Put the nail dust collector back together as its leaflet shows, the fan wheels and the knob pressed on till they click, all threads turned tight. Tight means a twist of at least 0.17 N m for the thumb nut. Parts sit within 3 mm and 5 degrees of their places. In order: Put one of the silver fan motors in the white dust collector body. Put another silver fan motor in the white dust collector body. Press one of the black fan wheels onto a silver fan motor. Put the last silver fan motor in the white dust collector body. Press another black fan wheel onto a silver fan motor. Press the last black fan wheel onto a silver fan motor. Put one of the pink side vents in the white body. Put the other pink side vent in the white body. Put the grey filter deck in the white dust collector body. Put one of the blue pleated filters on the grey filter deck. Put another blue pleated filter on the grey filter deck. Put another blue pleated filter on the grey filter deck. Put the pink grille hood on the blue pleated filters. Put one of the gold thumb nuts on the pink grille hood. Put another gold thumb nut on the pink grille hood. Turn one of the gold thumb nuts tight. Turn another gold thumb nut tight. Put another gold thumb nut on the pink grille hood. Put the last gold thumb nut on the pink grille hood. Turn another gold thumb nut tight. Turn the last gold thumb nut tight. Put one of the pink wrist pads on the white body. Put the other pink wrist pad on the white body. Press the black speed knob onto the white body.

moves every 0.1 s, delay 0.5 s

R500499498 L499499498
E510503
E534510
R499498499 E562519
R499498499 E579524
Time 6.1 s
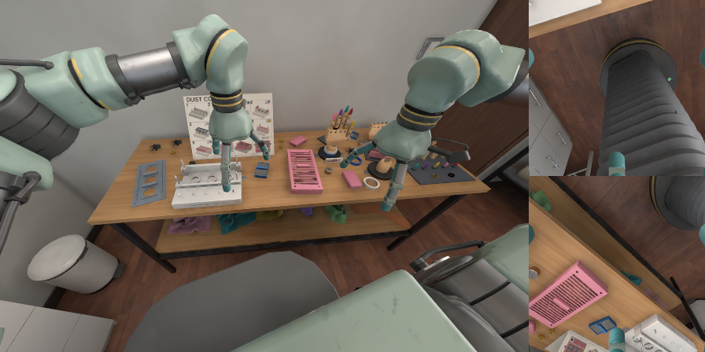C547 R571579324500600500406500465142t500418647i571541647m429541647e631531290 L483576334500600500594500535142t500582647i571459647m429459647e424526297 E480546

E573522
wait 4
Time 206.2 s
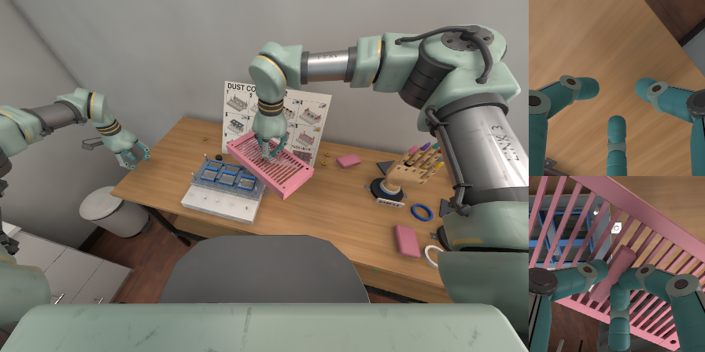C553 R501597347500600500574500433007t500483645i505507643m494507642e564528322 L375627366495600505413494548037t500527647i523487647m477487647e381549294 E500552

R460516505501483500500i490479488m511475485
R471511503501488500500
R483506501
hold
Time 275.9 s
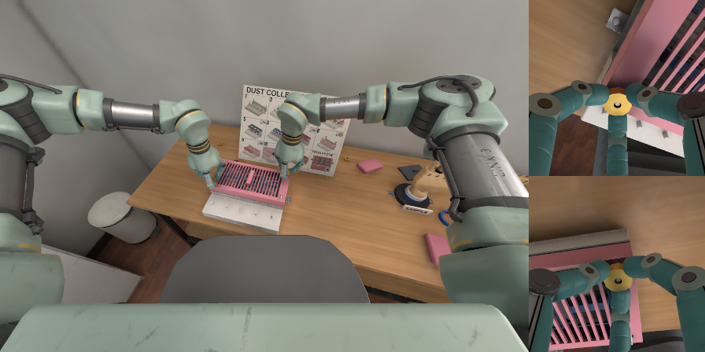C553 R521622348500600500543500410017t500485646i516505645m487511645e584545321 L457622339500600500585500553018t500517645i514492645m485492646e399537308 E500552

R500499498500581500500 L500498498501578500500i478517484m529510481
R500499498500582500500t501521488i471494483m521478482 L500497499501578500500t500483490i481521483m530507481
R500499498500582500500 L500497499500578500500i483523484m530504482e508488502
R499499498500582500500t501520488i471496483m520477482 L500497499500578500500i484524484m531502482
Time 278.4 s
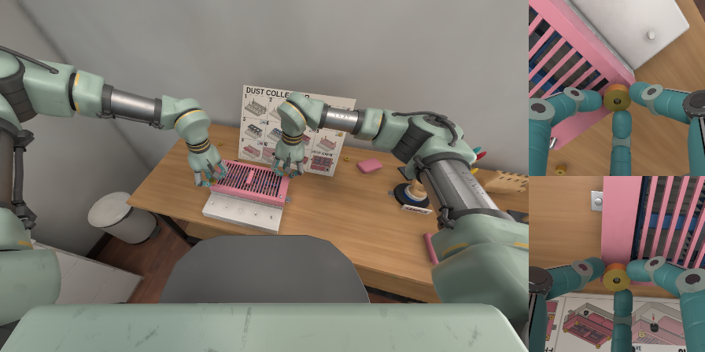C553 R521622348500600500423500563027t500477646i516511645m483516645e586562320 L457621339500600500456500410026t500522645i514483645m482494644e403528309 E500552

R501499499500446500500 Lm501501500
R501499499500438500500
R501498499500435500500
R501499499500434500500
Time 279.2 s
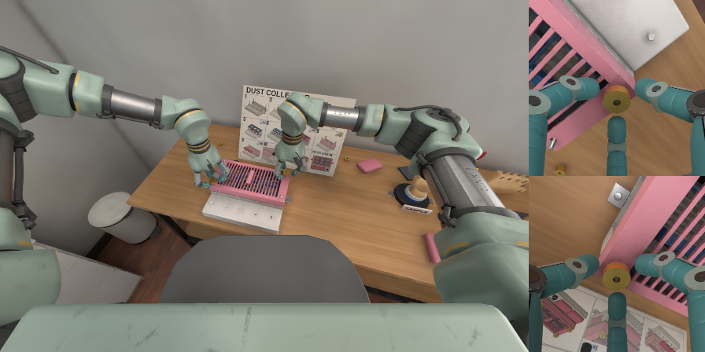C553 R521622348500600500400500508037t500474646i523513646m477514646e586557320 L457621339500600500457500410037t500526647i523487647m477487646e403528309 E500552

Rt500502500i499499500m501499500
R500499499500492500500t500502500i499499500m501499500
R501498499t500514494i485490492m516492492
Rt500525486i471483479m530483479
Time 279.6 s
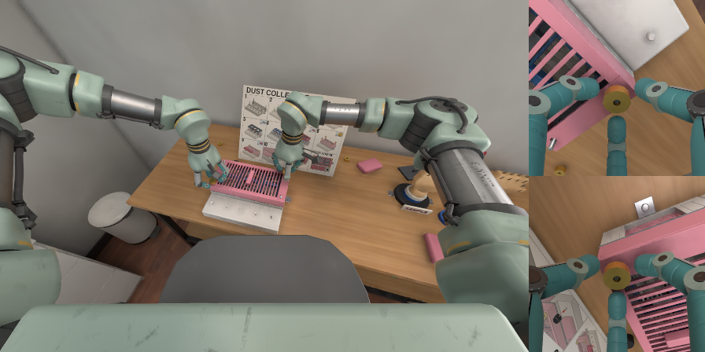C553 R521622349500600500416500446030t500478646i520512646m480512646e585553321 L457621339500600500457500410036t500526647i523487647m477487646e403528309 E500552

Rt500523487i473484481m527484481
R500498499t500519490i476486484m524486484
hold
hold
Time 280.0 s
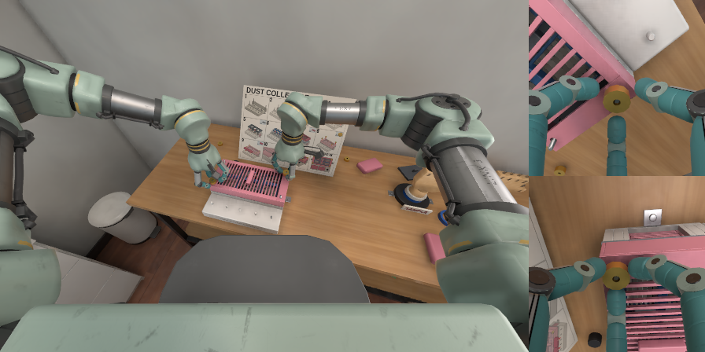C553 R521622348500600500426500433020t500482646i516509646m484509645e585552321 L457621339500600500457500410036t500526647i523487647m477487646e403528309 E500552

hold
R500497499
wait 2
R500498499500508500500
R500499499500516500500
R500500499500526500500
R500500499500533500500t500519489i476487484m523484484
R501499499500538500500
R501499499500540500500t500521487i472487481m522481482
R501499498500541500500t500524485i468487478m523478479
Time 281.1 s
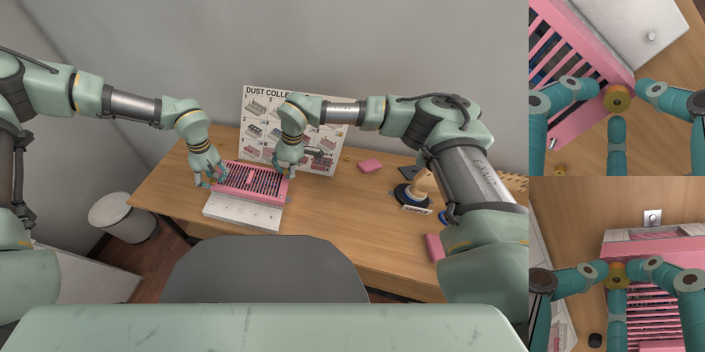C553 R521622348500600500422500437017t500483645i515508645m486509645e585552321 L457621339500600500457500410036t500526647i523487647m477487646e403528309 E500552

R501499498500541500500t500527483i464487474m524475476
R501499497500541500500i462489472m523472475
R501499497500540500500m520470476
R500498499501530500500t501528482i464493475m520467475
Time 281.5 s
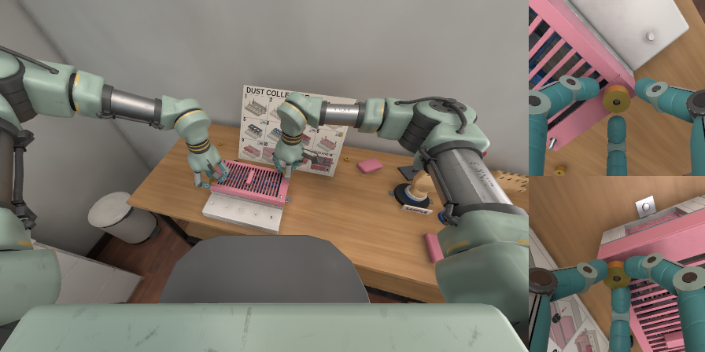C553 R521622349500600500405500467017t500483645i517505645m490512644e585554321 L457621339500600500457500410036t500526647i523487647m477487646e403528309 E500552

Rt501528482i467497478m519466474
Rt501528482i468499479m518464474
Rt501528482i468500480m517462474
hold
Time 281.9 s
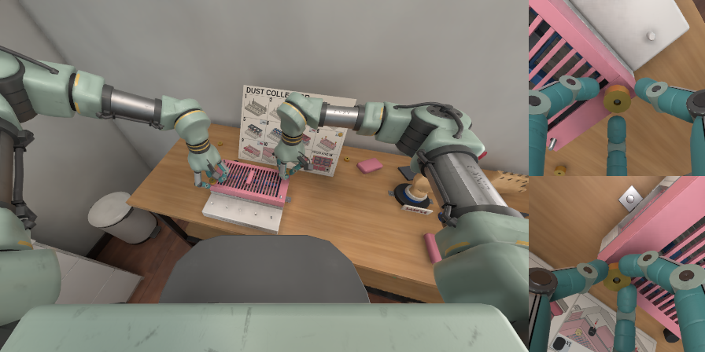C553 R521622348500600500400500508015t500484645i513500643m493515643e585557321 L457621339500600500457500410036t500526647i523487647m477487646e403528309 E500552

Rt501528481i468502480m516460473
Rt501522487i474500485m518468477
R501496502t500508496i492499496m508490494
R501495502t500499500i501500500m499500500
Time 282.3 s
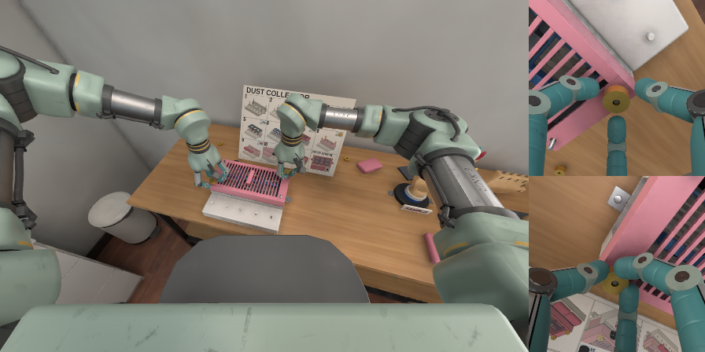C553 R521622348501600500403501523014t500484645i513499642m495516643e585559321 L457621339500600500457500410036t500526647i523487647m477487646e403528309 E500552

Rt500498500i501501500m497501500
Rt500497500i501502500m496500501
Rt500496500i501503500m495501501
Rt500493501i506508501m489499502
Rt500495501i508510502m487497503
Rt500497501i505513502m489496502
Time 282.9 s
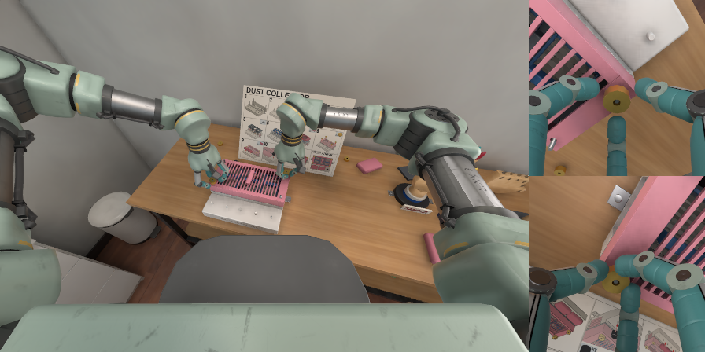C553 R521622348501600500403501524019t500482645i516498643m495518643e585558321 L457621339500600500457500410036t500526647i523487647m477487646e403528309 E500552

Rt500498501i501508502
Rm497498501
Rm498499501
R501499498
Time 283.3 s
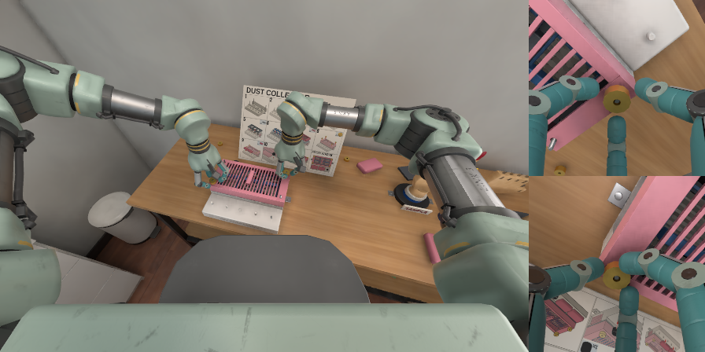C553 R521621349500600500403500524028t500476646i520504644m487518644e585558321 L457621339500600500457500410036t500526647i523487647m477487646e403528309 E500552

hold
hold
hold
R500491499500499500500 L500491499500498500500
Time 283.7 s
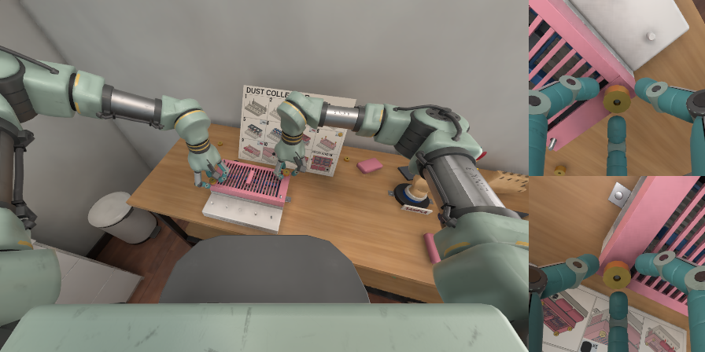C553 R521621348500600500403500524037t500474647i523513647m477514647e585558320 L457621339500600500457500410036t500526647i523487647m477487646e403528309 E500552

R501482498500497500500 L500482499501496500500
R506471497500491500500 L497473503501490500500
R513466495501485500500 L493470508500483500500
R528469491501477500500 L485477517500475500500
R542477488501471500500 L479488525500469500500
R556487484500464500500 L473501533500462500500
R565493481501459500500 L469509538500457500500
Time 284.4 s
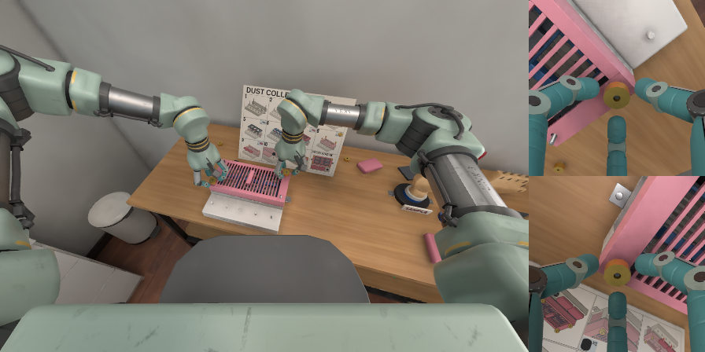C553 R521618348500600500402500521037t500474647i523513647m477514647e586556320 L457618339500600500460500409036t500526647i523487647m477487646e403526308 E500552

R571497480501455499500 L466514540500454500500
R572498479501453499500 L465516540500452500500
R571499479501452499500 L465517540501452500500
R570499479501452499500 L465518540501452500500
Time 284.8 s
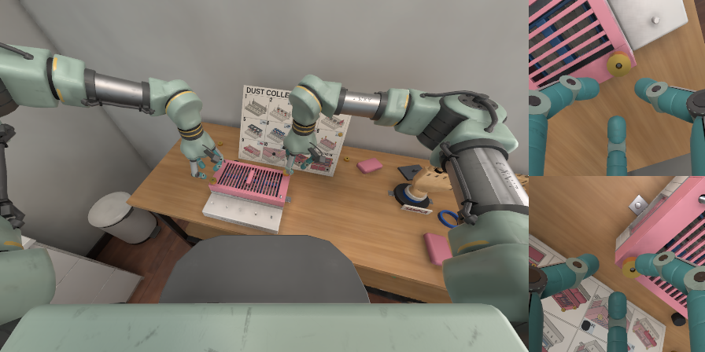C553 R531610346500600501400500495037t500474647i523513647m477514647e596549317 L451613346500600500487500401036t500526647i523487647m477487646e401524306 E500552

R568499479501452498500 L465518541501452501500
R567499480501451498500 L465518541501453501500
R566499480501451498500 L466517540500457501500
R566499481501451498500 L469515536501462500500
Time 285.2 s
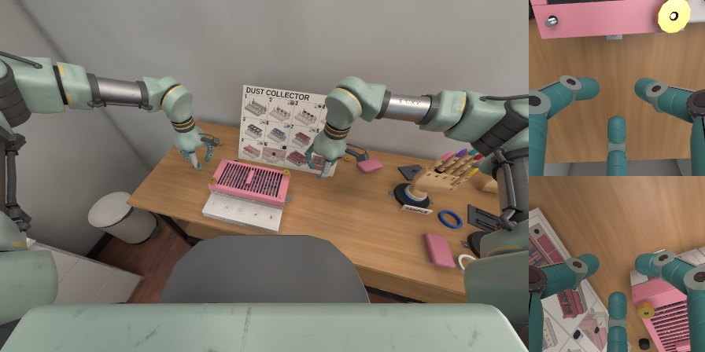C553 R552610340500600502413501451037t500474647i523513647m477514647e614545305 L441618358500600499534499406036t500526647i523487647m477487646e399530308 E500552

R566500484502452498500 L475512529501471500500
R564501489502452497500 L481508521501479500500
R557504500502455497500 L488504512
R548507513501457497500 L493502506501494500500
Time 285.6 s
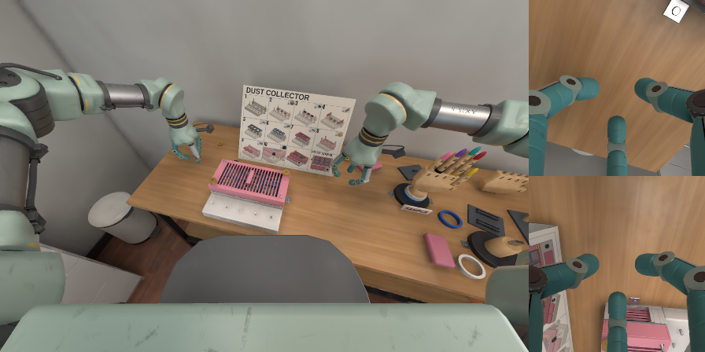C553 R572610335500600504447503415037t500474647i523513647m477514647e628543290 L431623370500600500574500433036t500526647i523487647m477487646e402538311 E500552

R534512530501458497500
R520515546501456497500
R507517557502454497500e475499544
R498518564502452496500
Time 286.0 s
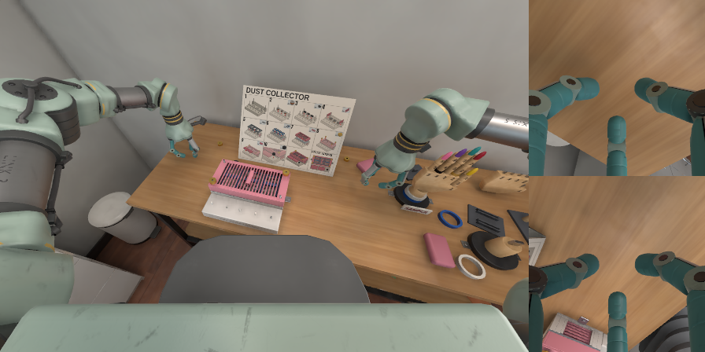C553 R591611332499600505492505400037t500474647i523513647m477514647e638543276 L424627378500600500589500455036t500526647i523487647m477487646e406543314 E500552

R492519567502452496500
R489519569502452496500
R488519570502453496500
R488519569502455497500
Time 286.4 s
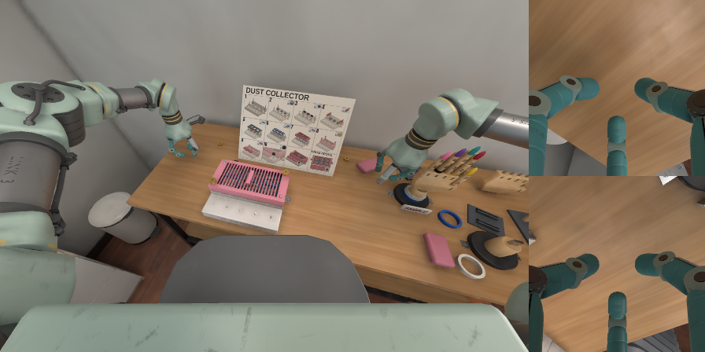C553 R600615343499600506536506407037t500474647i523513647m477514647e635544280 L423627379500600500590500457036t500526647i523487647m477487646e406544314 E500552

R489517563502460497500
R490515555502467497500
R492511543502475498500
R494507531502482498500
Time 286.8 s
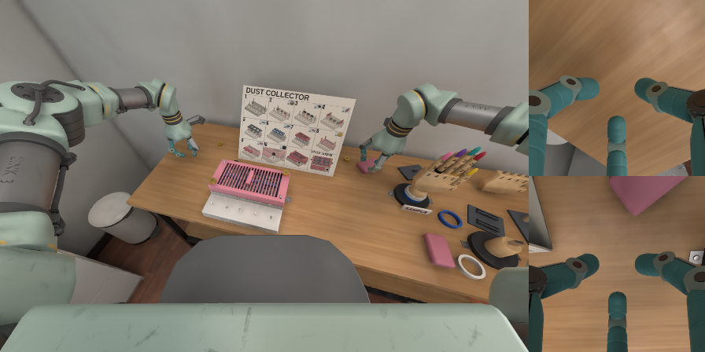C553 R598621363500600506575504434037t500474647i523513647m477514647e624545296 L423627379500600500590500457036t500526647i523487647m477487646e406544314 E500552

R497504518
hold
R500500502501498500500
hold
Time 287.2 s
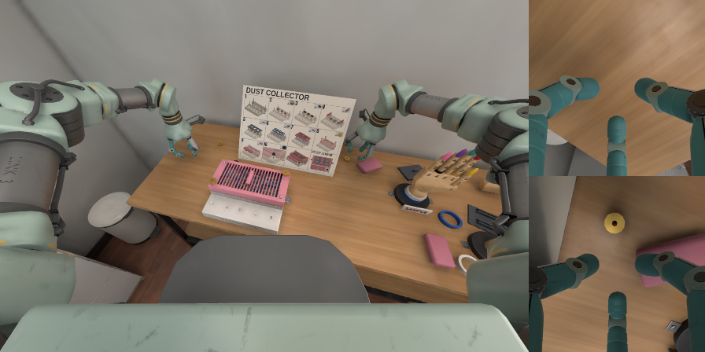C553 R595626381500600507594503467037t500474647i523513647m477514647e608549309 L423627379500600500590500456036t500526647i523487647m477487646e406544313 E500552

hold
hold
hold
hold
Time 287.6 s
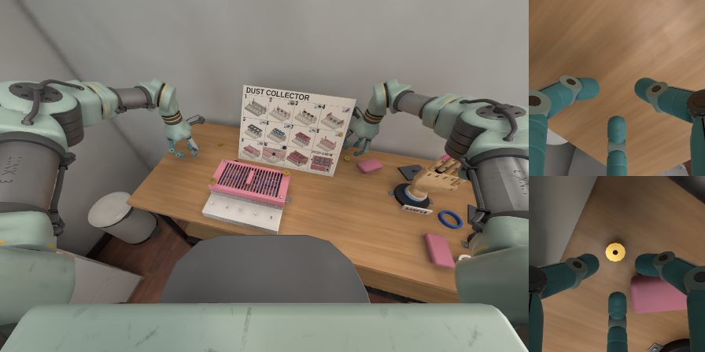C553 R594628386500600508597502476037t500474647i523513647m477514647e603552312 L423627379500600500590500456036t500526647i523487647m477487646e406544313 E500552

R499498497 L500499498
L500500498
hold
R499498498
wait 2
R499504498
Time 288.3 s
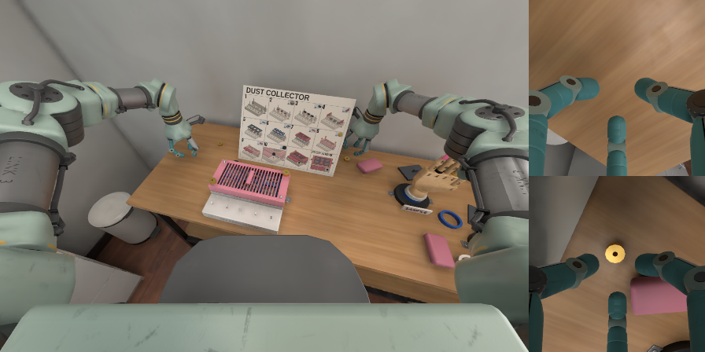C553 R594628386500600509597503476037t500474647i523513647m477514647e603552312 L423627379500600500590500456036t500526647i523487647m477487646e406544313 E500552

R499510498
R499521498
R499528498
R499532498
R500530498
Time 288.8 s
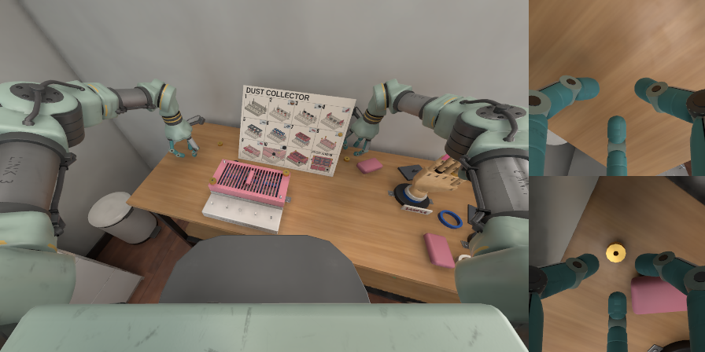C553 R594628386500600509597503476037t500474647i523513647m477514647e603552312 L423628379500600500590500456036t500526647i523487647m477487646e406544313 E500552

R500524498
R500518498t500505500i497498500m504497500
R499511498i491495500
Rt500505500m505497500
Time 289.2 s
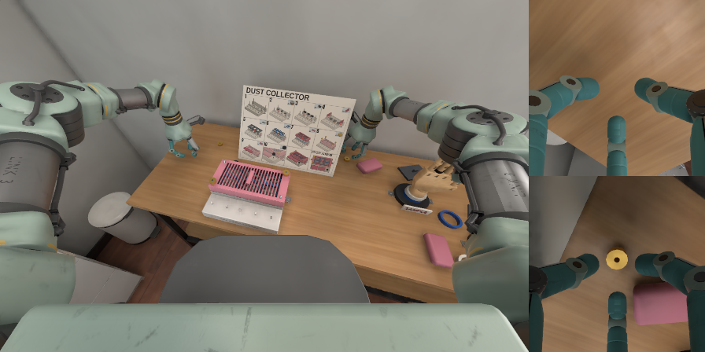C553 R593635386500600509597503476037t500474647i523513647m477514647e602556313 L423628379500600500590500456036t500526647i523487647m477487646e406544313 E500552

R499502498t500505500i495497500m505497500
Rt500505500i497498500m505497500
Rt500502499i497498498m503498498
R500499498t500506497i491495495m508495495
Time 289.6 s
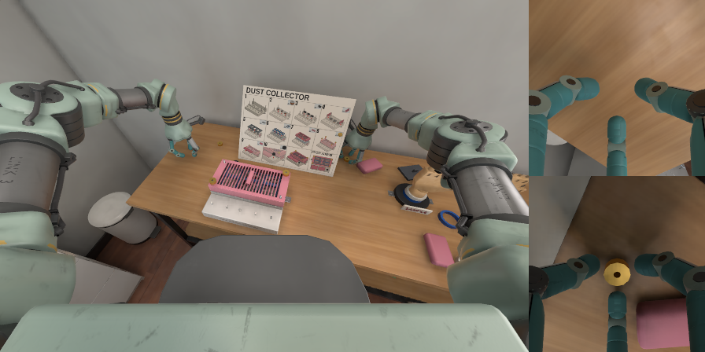C553 R593642386500600509597503476030t500477647i520512647m480512647e600561314 L423628379500600500590500456036t500526647i523487647m477487646e406544313 E500552

Rt500510494i485492491m514492491
Rt500512494i484491491m515491491
R500496498i485492492m515492492 L500499498500499500500
R500489497500499499500 L500498498500497500500
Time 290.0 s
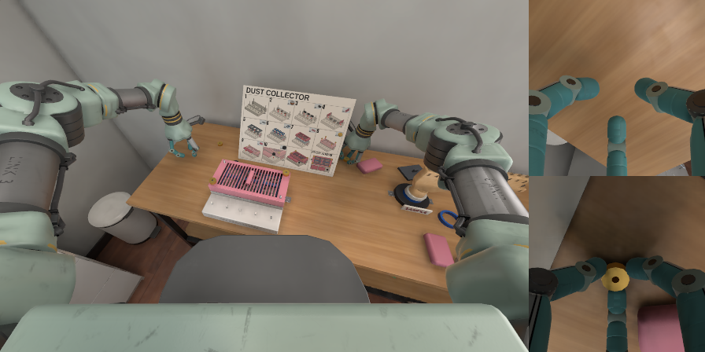C553 R593643386500600509597503476021t500481647i515509647m483510647e600562314 L423628379500600500590500456036t500526647i523487647m477487646e406544313 E500552

R500481495500497499500 L500498498500494500500
R503473488500495499500 L500498498500490500500
R507469478500492500500 L500498499500486500500
R513469462499489500500 L500499498500482500500
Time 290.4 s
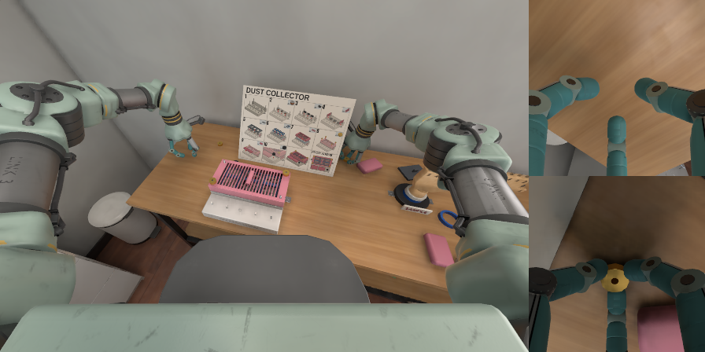C553 R593643386500600509597503476018t500482646i513507645m484509646e600562314 L423628379500600500590500457036t500526647i523487647m477487646e406544313 E500552

R519473447499486500500 L500499498500479500500
R522476436499483500500 L500499498500479500500
R524478430499481499500 L500499498500481500500
R524478428498480499500 L500499499500485500500
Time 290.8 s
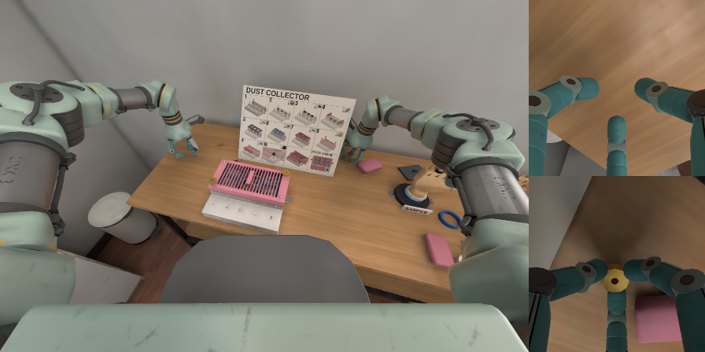C553 R594637384500600509598502480018t500482646i513507645m484509646e604557311 L423628379500600500593500464036t500526647i523487647m477487646e406544313 E500552

R524478427498479499500 L500499499500489500500
R524479427498478500500
R524479427498477500500
R525479427498477500500
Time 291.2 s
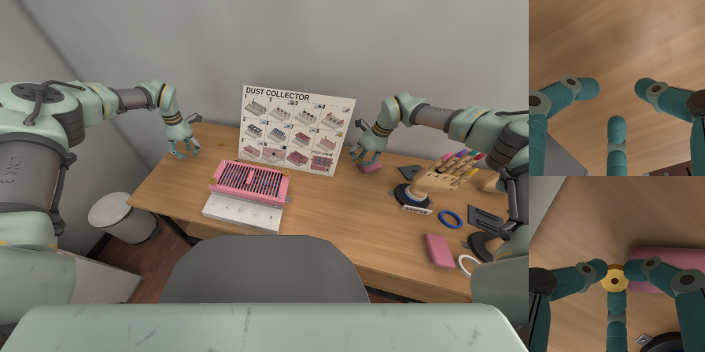C553 R600630368499600508600501495018t500482646i513507645m484509646e621549299 L423628379500600500599500484036t500526647i523487647m477487646e406544314 E500552

R525478427499477500500
R525479427499476500500
R524479427499476500500
R522479429498476500500
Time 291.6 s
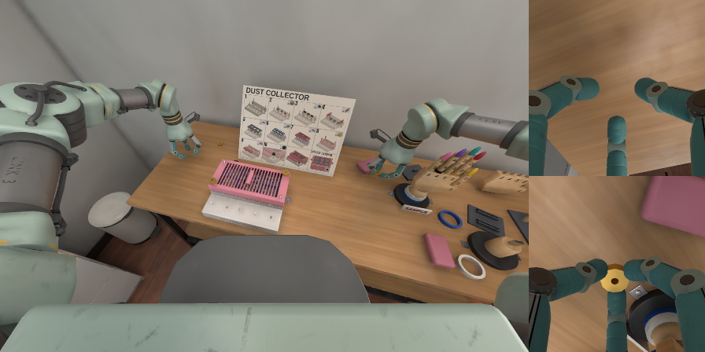C553 R608624347499600507599500517018t500482646i513507645m484509646e635545280 L423628379500600500600500493036t500526647i523487647m477487646e406545314 E500552

R519479432498477500500
R509481440498480500500 L499499498
R498483451499482500500
R480487467499484500500
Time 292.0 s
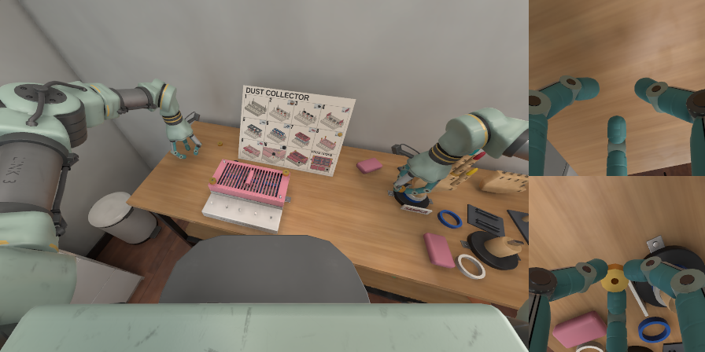C553 R616618326497600506591500540018t500482646i513507645m484509646e644546258 L423628379500600500600500494036t500526647i523487647m477487646e406545314 E500552

R465490483499483500500
R449494500499481500500
R438496513499479500500
R431498522499477500500i486494493m514491492e489469568
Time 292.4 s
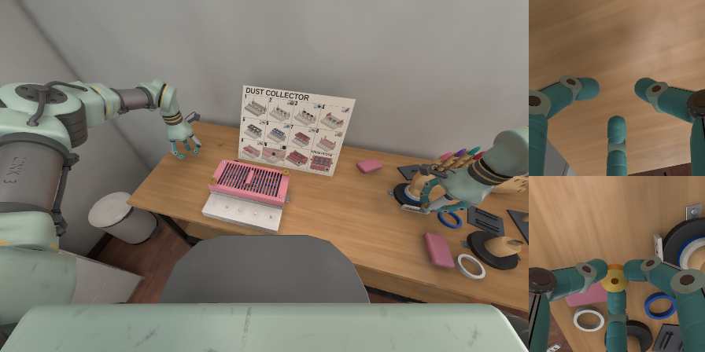C553 R620613308496600504580501559018t500482646i513507645m484509646e648552239 L423628379500600500600500494036t500526647i523487647m477487646e406545315 E500552

R427500526499476501500 Le504500502
R426500527500476501500
R426500527500477501500
R426500527500477502500
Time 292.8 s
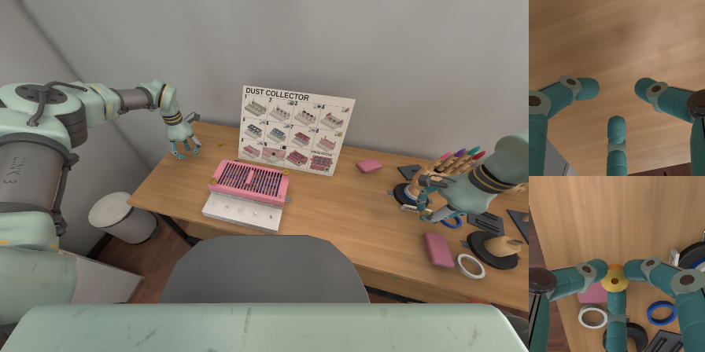C553 R609611305496600502568501573018t500482646i513507645m484509646e647550243 L423628379500600500600500494036t500526647i523487647m477487646e406545315 E500552

R425501528500477502500
R425501529500477502500
R425501529501477502500
R426501528501478502500
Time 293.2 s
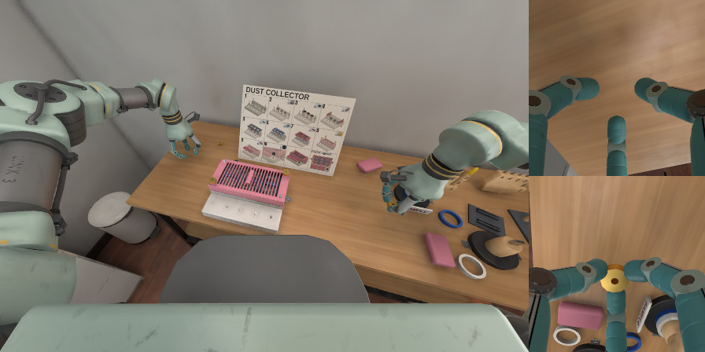C553 R587610313495600500548502588018t500482646i513508645m484509646e642540266 L423627379500600500600500494036t500526647i523487647m477487646e407544314 E500552

R426501528501479502500
R427501527500480502500
R428501527500481502500
R434500525500483502500
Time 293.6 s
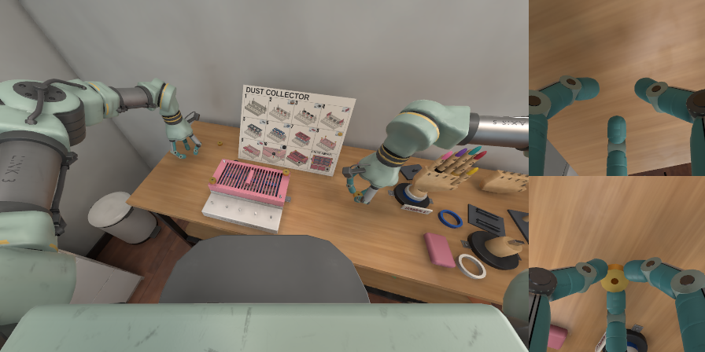C553 R565611321494600498526503596018t500482646i513508645m484509646e628535288 L423627379500600500600500494036t500526647i523487647m477487646e407544314 E500552

R442500521501485502500
R455500516501489501500
R467500511501492501500
R481499507i487492493m515492492
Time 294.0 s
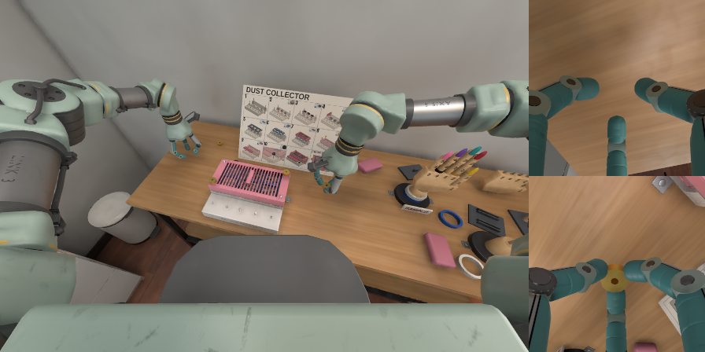C553 R544612330493600497505503600018t500482646i513508645m484509646e611534306 L423627379500600500600500494036t500526647i523487647m477487646e407544314 E500552

R490499503
hold
hold
hold
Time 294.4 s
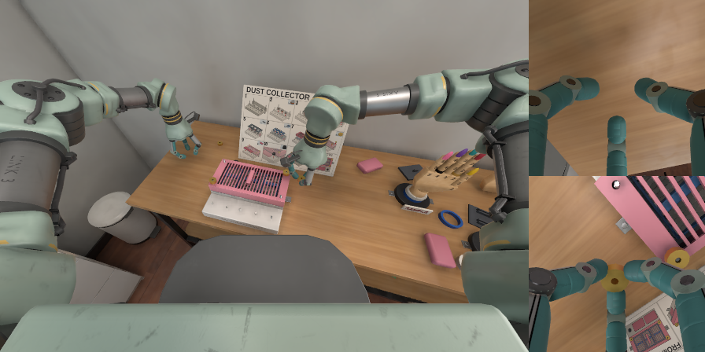C553 R528612335493600496492503600018t500482646i513508645m484509646e597535314 L423627379500600500600500494036t500526647i523487647m477487646e407543314 E500552

hold
hold
R502499499
R502499500
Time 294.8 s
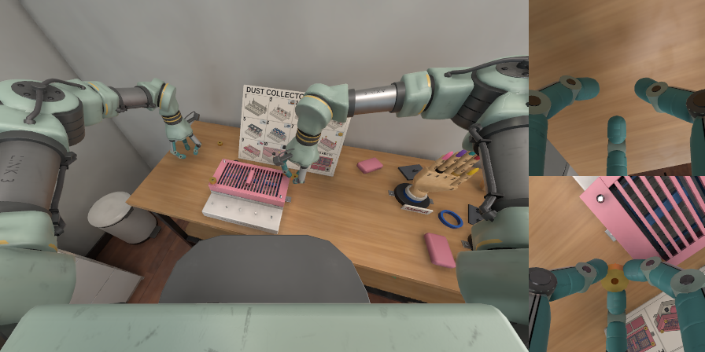C553 R526612336492600497490503599018t500482646i514507645m484509646e595535316 L423627379500600500600500494036t500526647i523487647m477487646e407543314 E500552

hold
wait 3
B500503497
B500511488
B500523475
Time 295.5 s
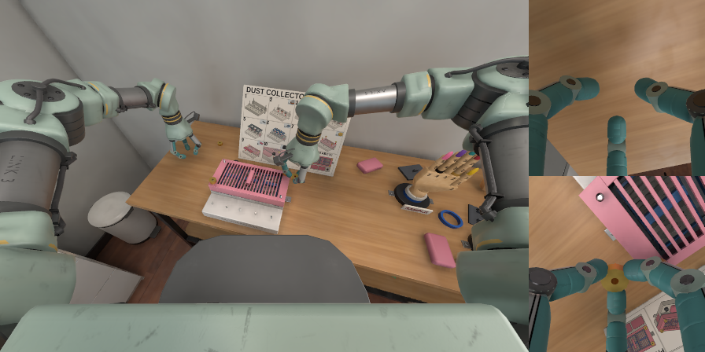C553 R526612337492600497490503599018t500482646i514507645m484509646e595535316 L423627379500600500600500494036t500526647i523487647m477487646e407544314 E500552

Ri486494493 B500535461
B500546449
B501555439
B502562432
B502566427
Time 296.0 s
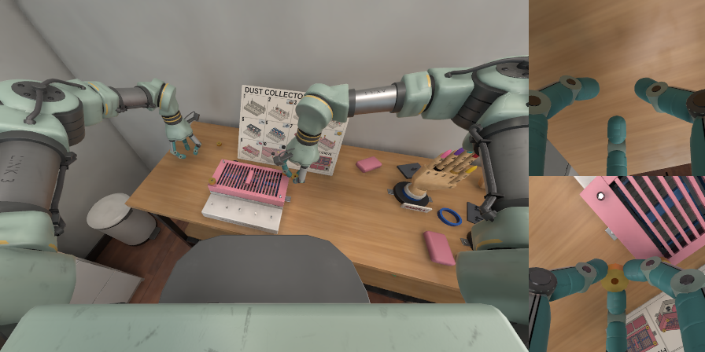C553 R525613337492600497490502599018t500482646i514507645m484509646e593535316 L423627379499600500600501494036t500526647i523487647m477487646e405544314 E500552

B502567425
B502565427
B502561432
L501498499 B502554439
